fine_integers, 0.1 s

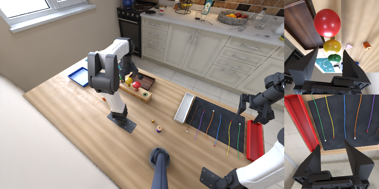R 397 -296 124, 0 -3 -100, -4 100 -3, 75. L 296 398 132, 8 23 -97, -93 37 1, 75. Camera -97 40 638, 51 33 -79, 54 -84 0
39738,-29582,12399,574,-31362,408,7500,29634,39754,13153,-16451,24277,2213,7500

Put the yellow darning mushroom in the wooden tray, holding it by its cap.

39740,-29570,12401,579,-31363,409,7500,29703,40048,11272,-16611,24123,2137,7500
